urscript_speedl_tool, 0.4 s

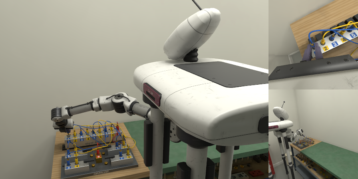R -435 655 1308, -1 76 65, 100 1 1, 13. Base. Camera 774, -1 29 96, 100 2 0

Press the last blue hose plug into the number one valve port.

speedl(in_tool([-0.013, -0.001, 0.015, 0.00, 0.00, 0.00]), a=5)
rq_move(255)
set_base([0.000, 0.000, 0.000])
